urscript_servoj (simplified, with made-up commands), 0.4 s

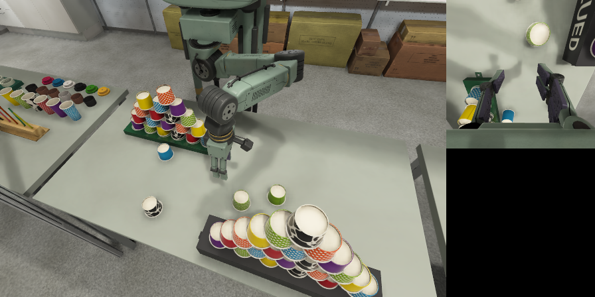R joints -79 104 75 101 -107 -102 65, 653 216 958, -1 -1 -100, 100 0 -1, 62. Torso joints 608. Base. Camera 994 373 1517, -57 -26 -78, -33 94 -7
servoj([-1.3868, 1.8083, 1.3051, 1.7618, -1.8712, -1.7807, 1.1291])
rq_move(123)
set_torso([0.608])
set_base([0.000, 0.000, 0.0000])

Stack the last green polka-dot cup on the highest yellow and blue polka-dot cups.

servoj([-1.3350, 1.7434, 1.4172, 1.5558, -1.7446, -1.7237, 1.3213])
